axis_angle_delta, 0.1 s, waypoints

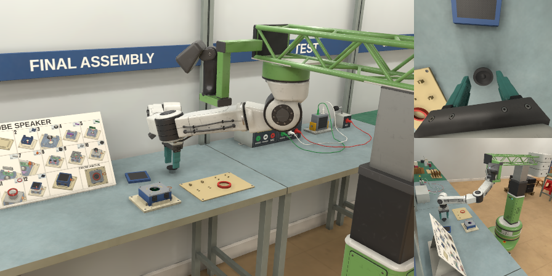R 891 63 45, 1 0 -100, 100 -2 1, 58. Base. Camera -605 937 732, 78 -55 -31, -57 -82 3

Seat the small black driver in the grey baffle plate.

position: 0.0 0.0 -0.6; rotation: -0.75 0.66 0.08 0.4
base: 0.0 0.0 0.0
